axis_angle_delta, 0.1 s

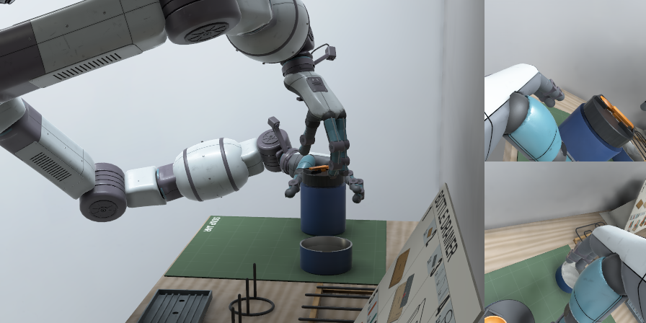R 793 -2 180, -3 11 -99, 28 -95 -11, 119, tips 22 -12 152, 30 128 154, 5 128 154. L 833 144 73, -23 -92 -32, -97 25 -2, 119, tips 22 14 152, 30 -130 153, 6 -130 155. Base. Camera 419 -1517 505, 14 97 -21, 99 -15 -2

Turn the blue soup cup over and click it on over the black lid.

right position: -0.9 -5.0 -0.9; rotation: -0.81 -0.06 -0.59 2.5; thumb: 0.0 0.0 0.0; index: 0.0 0.0 0.0
left position: 0.0 0.2 0.8; rotation: -0.82 -0.58 0.00 0.7; thumb: 0.0 0.0 0.0; index: 0.0 0.0 0.0; middle: 0.0 0.0 0.0
base: 0.0 0.0 0.0
